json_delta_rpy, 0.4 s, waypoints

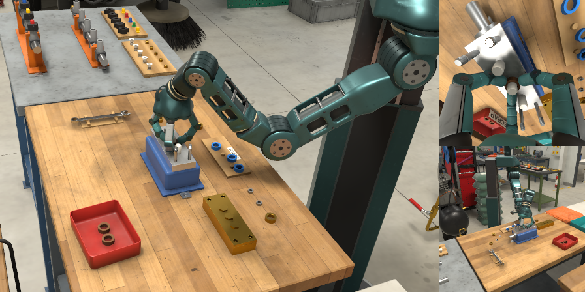R 175 -515 83, 0 0 -100, 43 90 0, 23, tips 0 -19 137, 18 11 136, -16 9 137. Base. Camera 1231 -281 807, -83 -9 -55, -17 98 9

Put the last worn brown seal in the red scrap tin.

{"arm": {"position": {"x": -0.2, "y": 0.0, "z": 3.9}, "grip": 0.04, "thumb": {"thumb_x": 0.0, "thumb_y": 19.6, "thumb_z": -15.9}, "index": {"index_x": -28.2, "index_y": -15.7, "index_z": -25.7}, "middle": {"middle_x": 26.5, "middle_y": -15.3, "middle_z": -25.8}}}
